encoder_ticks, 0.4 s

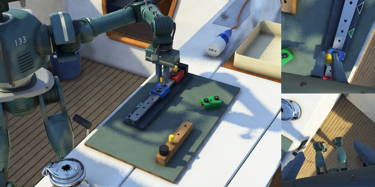R joints 147 10 -124 66 -33 99 -137, 449 -72 344, 0 0 -100, 0 -100 0, 110. L joints 71 104 -55 109 99 -104 -41, 289 517 133, 1 1 -100, -75 -66 -1, 15. Torso joints 250. Base. Camera 1438 111 956, -78 22 -59, 29 96 -3
3718,2161,638,2801,1675,3178,494,110,2853,3234,1422,3289,3179,870,1581,15,250,0,0,2048

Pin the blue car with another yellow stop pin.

3718,2161,638,2801,1675,3178,494,110,2873,3345,1357,3357,3208,924,1540,8,250,0,0,2048
